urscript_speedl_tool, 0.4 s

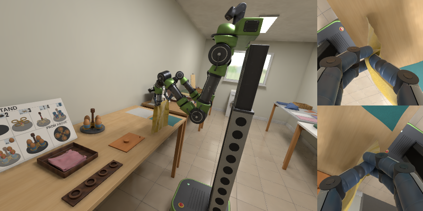R 119 294 1355, -3 100 -6, 98 4 17, 0, tips 0 -2 144, 12 -2 146, -12 2 148. L 17 294 1125, 3 100 7, -53 -4 85, 0, tips 0 3 146, 12 -5 147, -12 -6 147. Base. Camera 1381, 3 26 97, 99 -11 0

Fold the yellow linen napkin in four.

speedl(in_tool([0.032, -0.041, 0.044, -0.01, -0.01, 0.00]), a=5) # right
rq_move(255) # right
set_thumb([0.000, 0.000, 0.000]) # right
set_index([0.000, 0.000, 0.000]) # right
set_middle([0.000, 0.000, 0.000]) # right
speedl(in_tool([0.033, 0.042, 0.044, 0.02, 0.00, 0.00]), a=5) # left
rq_move(255) # left
set_thumb([0.000, 0.000, 0.000]) # left
set_index([0.000, 0.000, 0.000]) # left
set_middle([0.000, 0.000, 0.000]) # left
set_base([0.000, 0.000, 0.000])
